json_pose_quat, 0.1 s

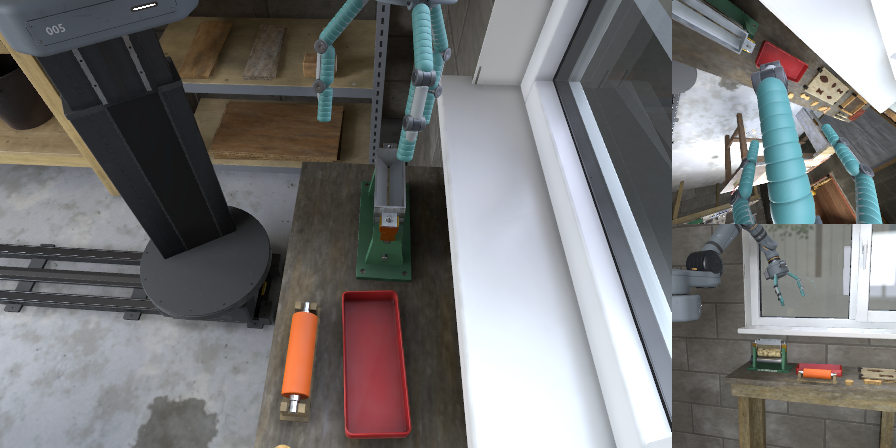R 573 289 361, 28 -28 -92, 71 70 1, 128. Camera 882 84 702, -53 24 -82, 45 89 -2
{"arm": {"position": [0.573, 0.289, 0.361], "rotation": [0.189, 0.381, 0.902, -0.073], "gripper": 0.128}}

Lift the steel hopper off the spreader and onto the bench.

{"arm": {"position": [0.549, 0.332, 0.361], "rotation": [0.190, 0.346, 0.917, -0.064]}}
